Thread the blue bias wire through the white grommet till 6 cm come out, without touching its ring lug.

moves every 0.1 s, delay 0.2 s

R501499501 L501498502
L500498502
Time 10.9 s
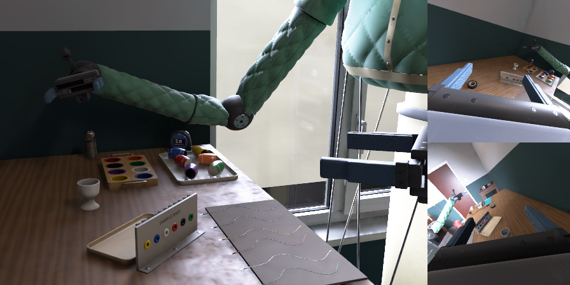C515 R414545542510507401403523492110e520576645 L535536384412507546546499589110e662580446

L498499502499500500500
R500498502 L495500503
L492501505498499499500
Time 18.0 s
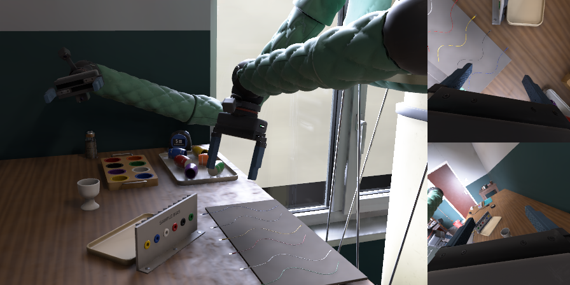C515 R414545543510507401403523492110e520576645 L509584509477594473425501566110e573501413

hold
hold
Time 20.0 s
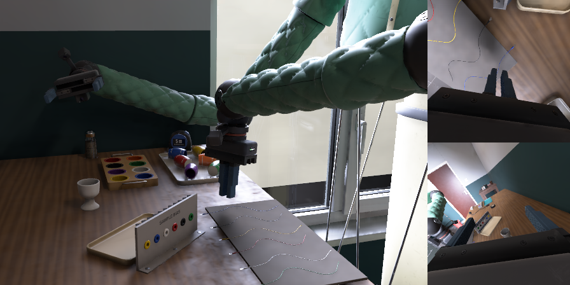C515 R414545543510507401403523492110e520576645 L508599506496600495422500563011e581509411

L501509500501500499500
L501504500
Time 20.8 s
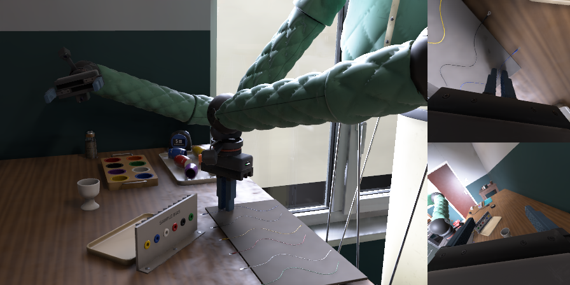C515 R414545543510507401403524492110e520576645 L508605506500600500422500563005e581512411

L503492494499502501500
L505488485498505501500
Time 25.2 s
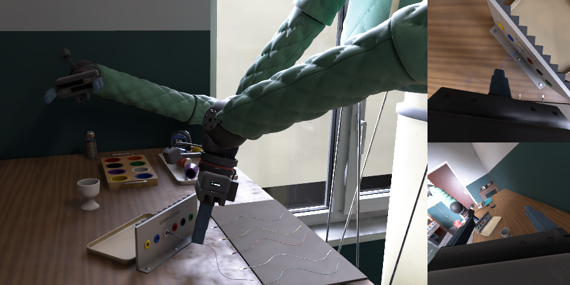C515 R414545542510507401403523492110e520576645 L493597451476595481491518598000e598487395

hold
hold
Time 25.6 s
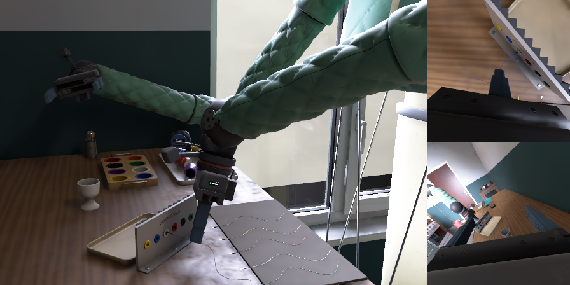C515 R414545542510507401403523492110e521576645 L493597451476595481491518598000e597487395

L499500502
L497500503500500499500
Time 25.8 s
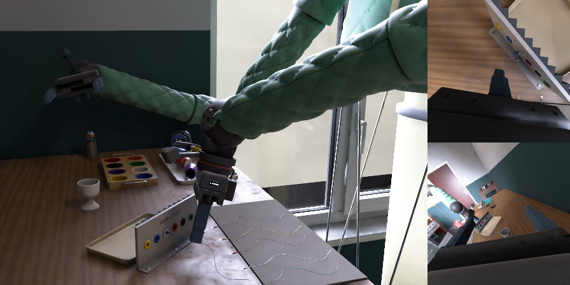C515 R414545542510507401403523492110e521576645 L492597451476595481491518598000e597487395

L497499503
L497498503500501499500
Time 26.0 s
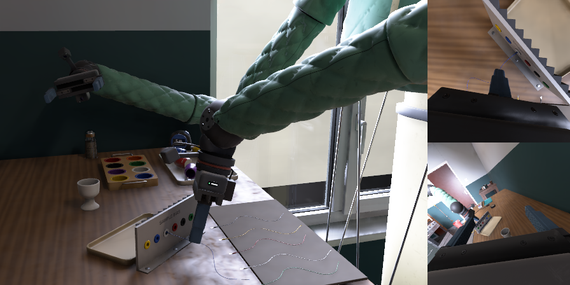C515 R414545542510507401403523492110e521576645 L492598452476595481491518598000e596488396

L497498503
L496498503500502499500
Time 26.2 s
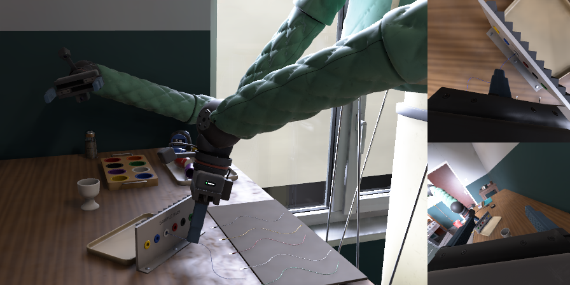C515 R414545542510507401403524492110e521576645 L491598452477595481492518598000e595488396

L495498503500502499500
L494498503500503498500
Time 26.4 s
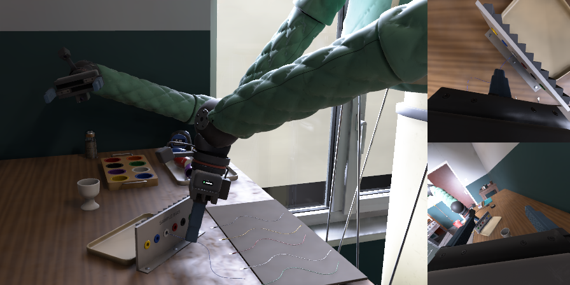C515 R414545542510507401403523492110e521576645 L490598453477596481493518598000e594488397

L494498504499504498500
L494497504499505498500
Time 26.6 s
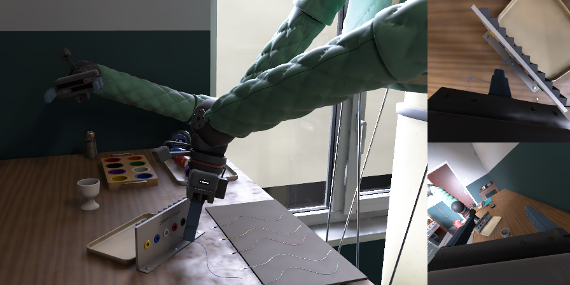C515 R414545543510507401403523492110e521576645 L488598453478596481495518598000e592487397

L494497504500505498500
L493497503500506498500
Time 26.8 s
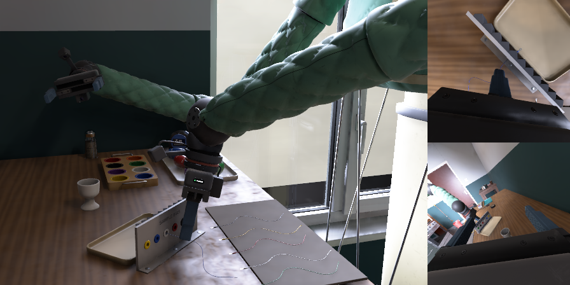C515 R414545543510507401403524492110e521576645 L487597454479596481499519598000e590487398

L494498503500506498500
L494497503499506498500
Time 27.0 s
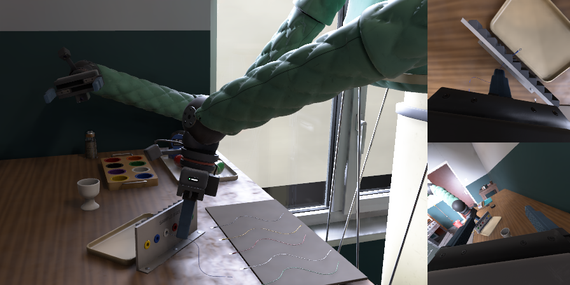C515 R414545543510507401403523492110e521576645 L485597455480596482503519598000e589486399

L494497502499506499500
L497498502500504499500
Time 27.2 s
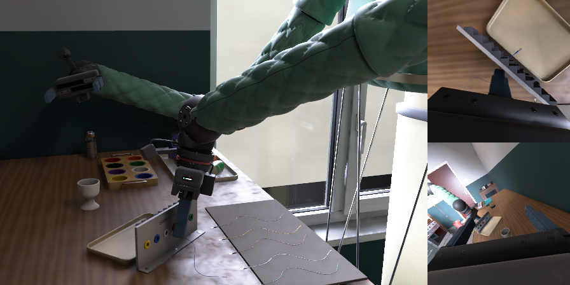C515 R414545543510507401403523492110e521576645 L484597456481597483508519598000e587486400

hold
hold
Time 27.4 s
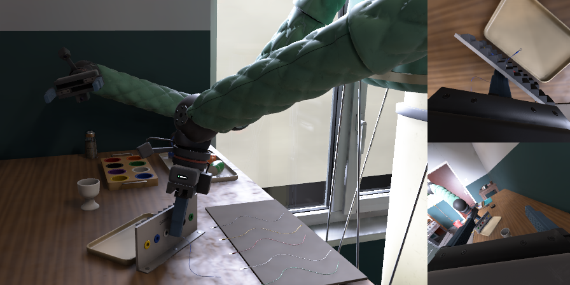C515 R414545543510507401403524492110e521576645 L483597456481597483511519597000e586486400

hold
L501499500500500500514
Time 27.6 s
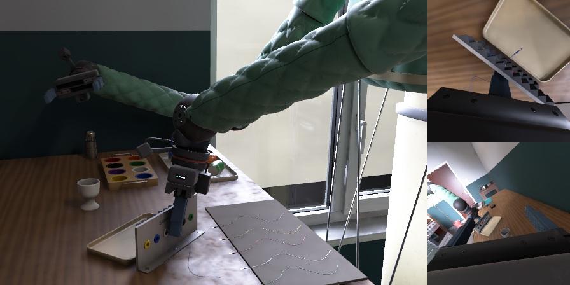C515 R414545543510507401403523492110e521576645 L483597456481597483512519597000e586486400

hold
hold
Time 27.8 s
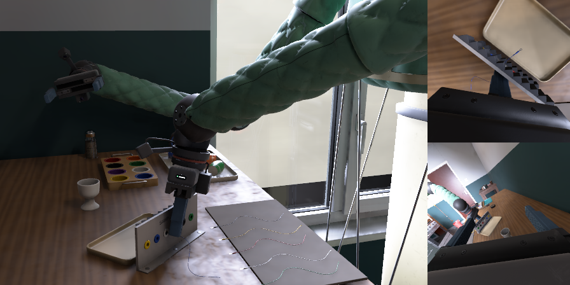C515 R414545543510507401403523492110e521576645 L483597456481597483512519597000e586486400

L501498500
L501499500500502501522
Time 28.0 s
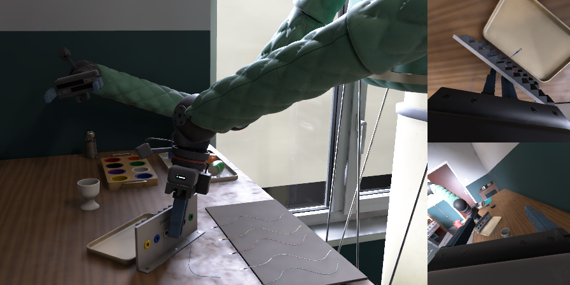C515 R414545543510507401403523492110e521576645 L483597456481597483512519597014e586486400

L502500498500507501500e498500501
L502502502501513501500
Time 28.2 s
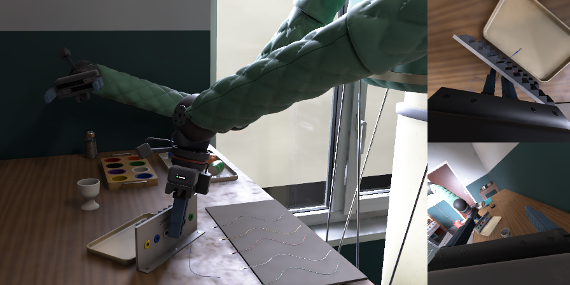C515 R414545542510507401403523492110e521576645 L483597454481597483512520597031e587485400

R501499501 L501503498501516501500
L502504496501518501500
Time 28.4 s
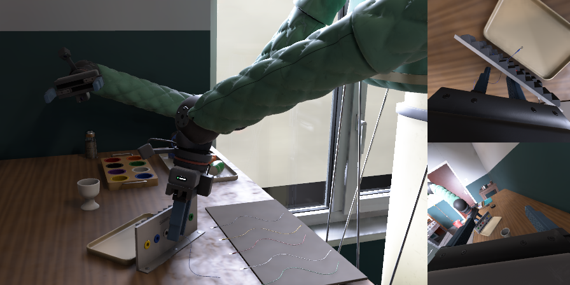C515 R414545542510507401403523492110e521576645 L483597455479597485521519596036e587485399

L503503494501519501500
R501498500 L504503494502519501500e505497497
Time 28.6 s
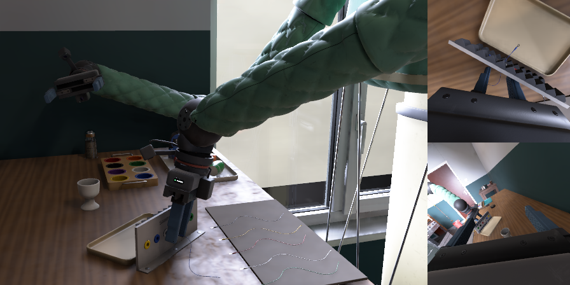C515 R414545543510507401403524492110e521576645 L483598455477597489533519593036e589484399

L504503494502519501500
L503503495501519501500
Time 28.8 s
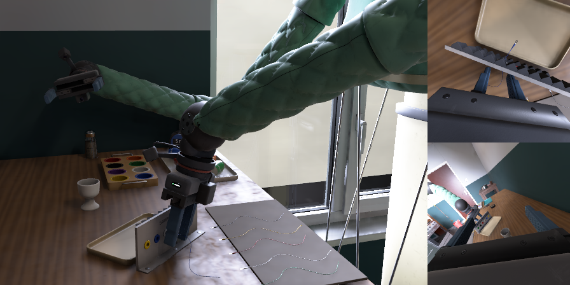C515 R414545543510507401403524492110e521576645 L484599453475597493545518587036e591483397

L503503495501519501500
R501498500 L504502496501518501500
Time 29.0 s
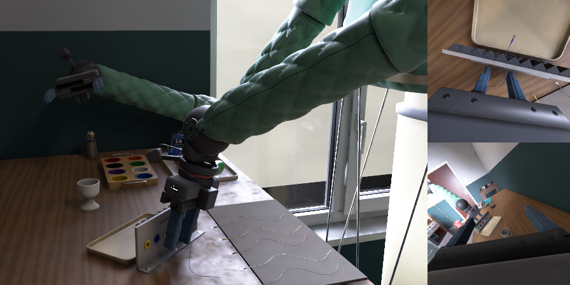C515 R414545542510507401403523492110e521576645 L484600452474596498557517580036e592483397

L504502496502516501500
R502498500 L503502497501514501500
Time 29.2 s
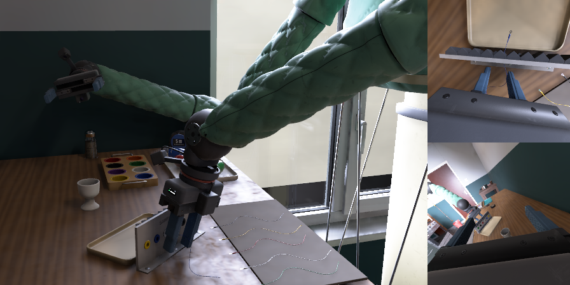C515 R414545542510507401403523492110e520576645 L485601451473596502567517572036e594482396

L502501498501508501500
hold
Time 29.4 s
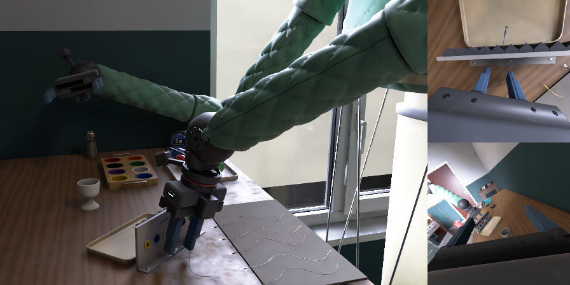C515 R414545542510507401403523492110e521576645 L485602450473596506574517565036e595482395

hold
L501499500500500500464
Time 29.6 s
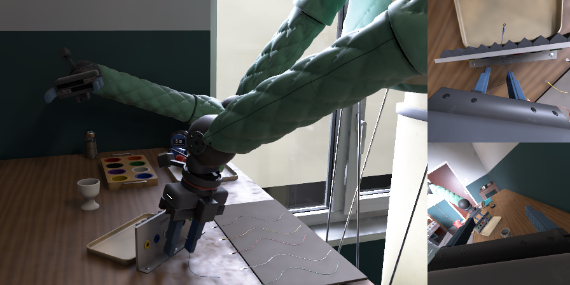C515 R414545542510507401403523492110e521576645 L485602450472596507575517563036e596482395

hold
hold
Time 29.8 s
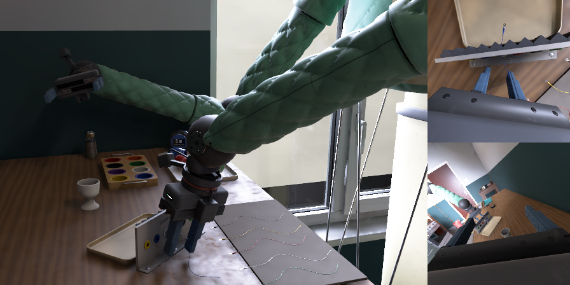C515 R414545542510507401403523492110e521576645 L485602450473596507575517563033e596482395

hold
hold
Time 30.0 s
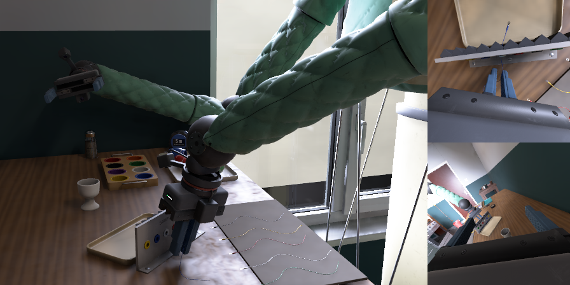C515 R414545542510507401403523492110e521576645 L485602450473596507575517563000e596482395

hold
hold
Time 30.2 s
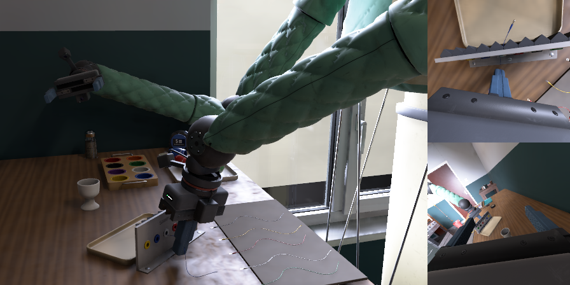C515 R414545542510507401403523492110e521576645 L485602450473596507575517563000e596482395

hold
L501500502e491500504
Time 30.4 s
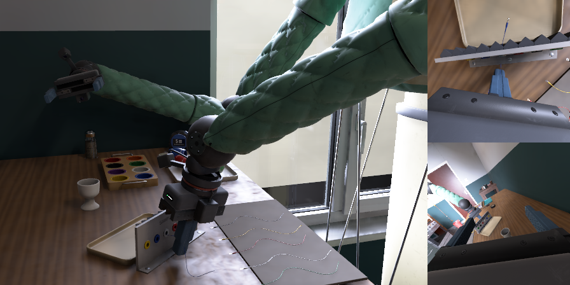C515 R414545542510507401403523492110e521576645 L485602450473596507575517563000e596482395

L500502502500499500500e490503505
L498502504500497500500
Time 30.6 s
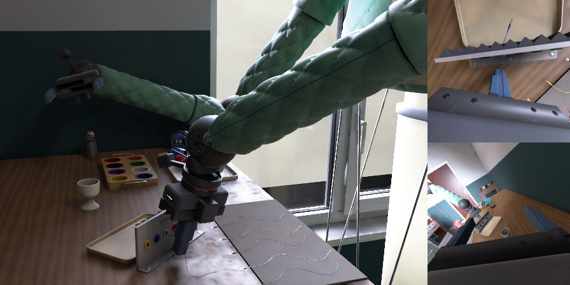C515 R414545542510507401403523492110e521576645 L485602450473596507575517563000e595482395

L497501504499494500500
L496500505499492500500
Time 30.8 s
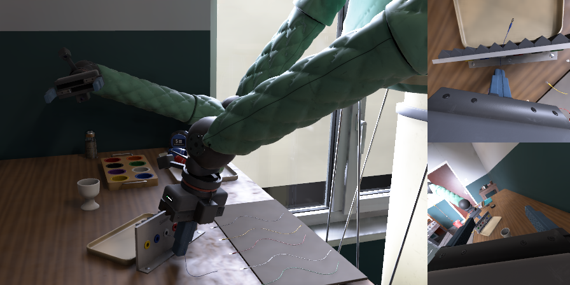C515 R414545542510507401403523492110e521576645 L485603450473596507574517565000e594482395

L496499506500491500500
L496498505500491500500
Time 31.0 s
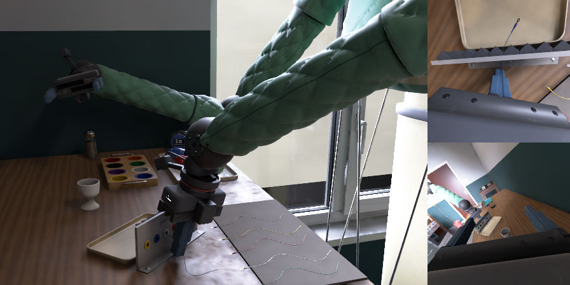C515 R414545542510507401403523492110e521576645 L484603451472596504570517569000e593483396

L496497505500491500500
L496498505500491500500
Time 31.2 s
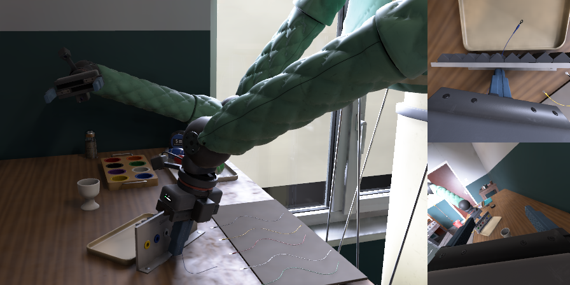C515 R414545542510507401403523492110e521576645 L483603452472596503566517573000e592484397

L497498504500493500514
L499498502500496500500
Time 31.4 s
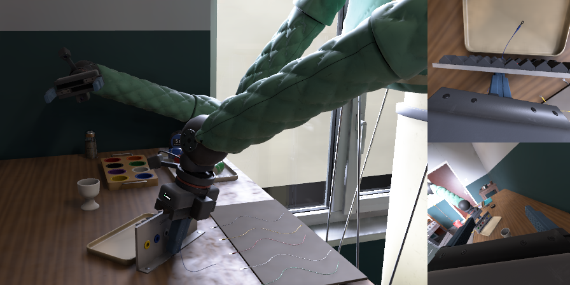C515 R414545542510507401403523492110e521576645 L482603453472596501562517577000e592484397

hold
hold
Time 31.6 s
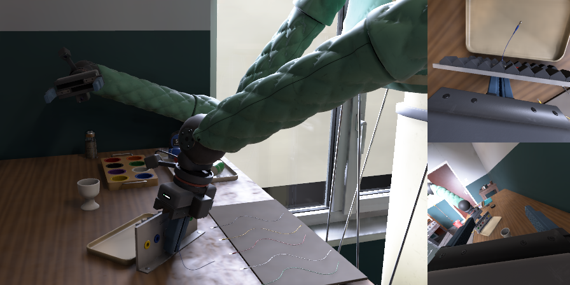C515 R414545542510507401403523492110e521576645 L481603454472596500558517580014e590485398

L502499500500500501522
L504498499500504500500
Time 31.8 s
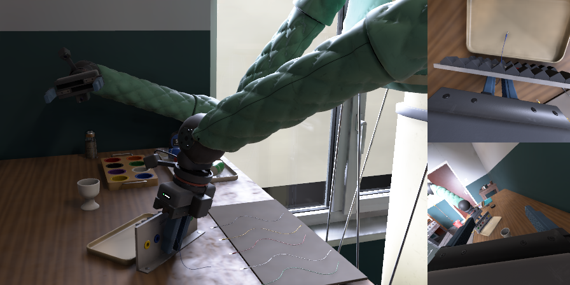C515 R414545542510507401403523492110e521576645 L481603454472596500558517580014e590485398

L506498496499508500500
L507496494500511500500e500494499
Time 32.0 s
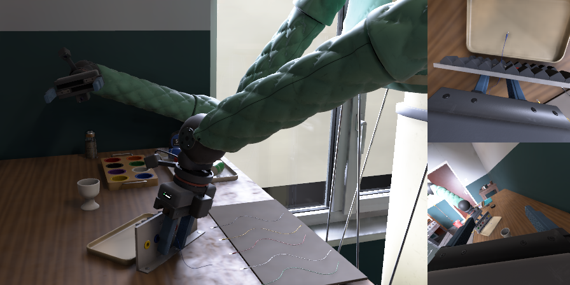C515 R414545542510507401403523492110e521576645 L482603454472596501560517579036e591485398

L509496493500513500500
L508496493500512500500
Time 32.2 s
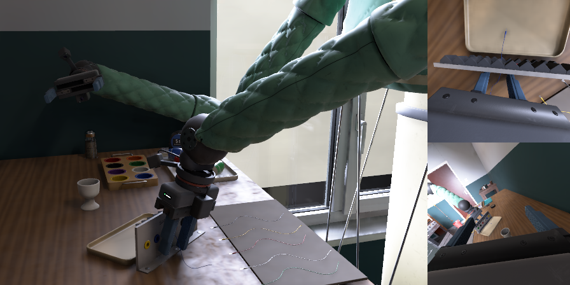C515 R414545542510507401403523492110e521576645 L483603453472596502566517574036e592484397

L508498495500510500500
L505497497500506500500
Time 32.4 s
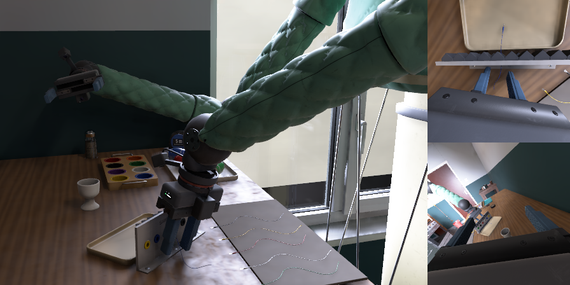C515 R414545542510507401403523492110e521576645 L484602451473596505572517567036e594482396

L502498499
hold
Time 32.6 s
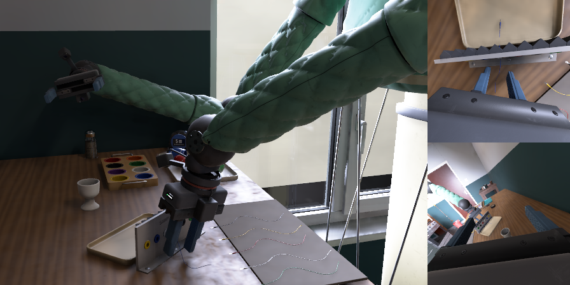C515 R414545542510507401403523492110e521576645 L485602450473596506575517563036e595481395

L501499501500500500464
hold
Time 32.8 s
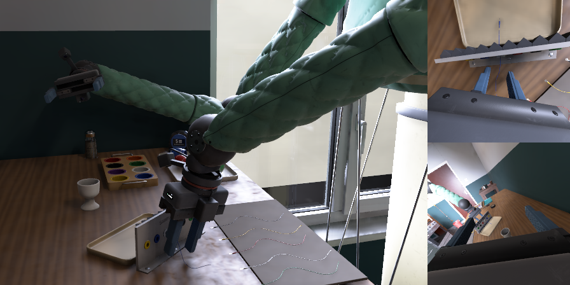C515 R414545542510507401403523492110e521576645 L485602450473596506576517563036e595481395

hold
hold
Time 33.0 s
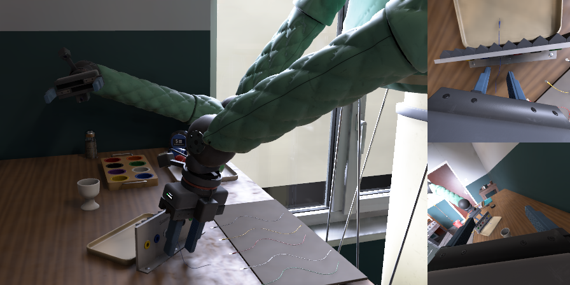C515 R414545542510507401403523492110e521576645 L485602450473596506576517563028e595481395

hold
hold
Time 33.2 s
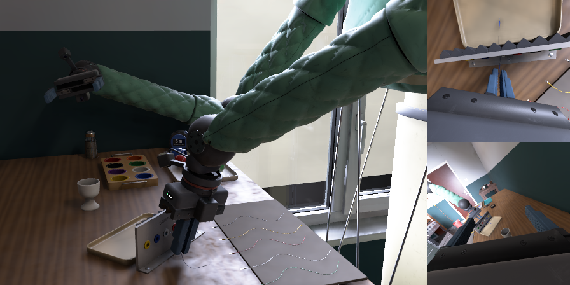C515 R414545542510507401403523492110e521576645 L485602450473596506576517563000e595481395

hold
hold
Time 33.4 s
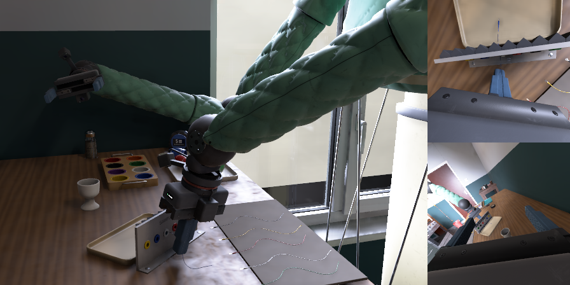C515 R414545542510507401403523492110e521576645 L485602450473596506576517563000e595481395

hold
L500501501
L499502501500499500500
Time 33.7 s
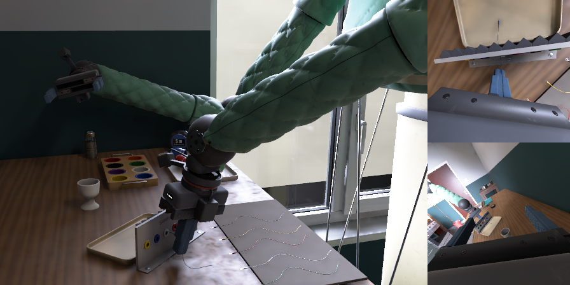C515 R414545542510507401403523492110e521576645 L485602450473596506576517563000e595481395

L498502503500495500500
L497500504500491500500
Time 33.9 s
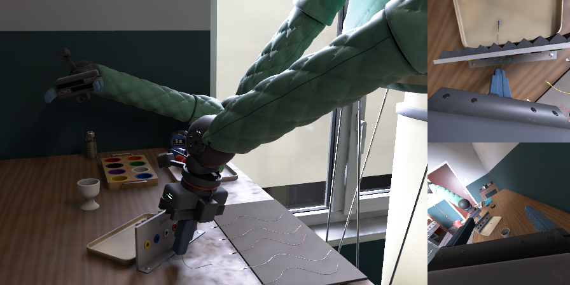C515 R414545542510507401403523492110e521576645 L485603450473596506575517564000e594482395

L497498505500488501500
L497496505500488501500
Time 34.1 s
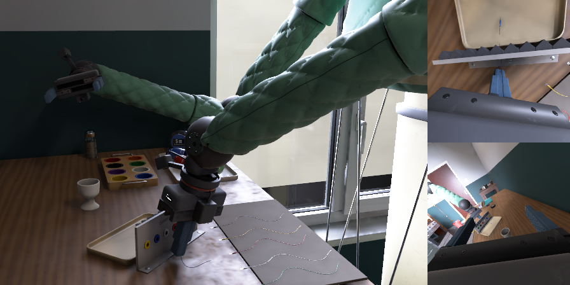C515 R414545542510507401403523492110e521576645 L484603451473596505571517568000e594483396

L498496505500489500500
L497496503500490500500
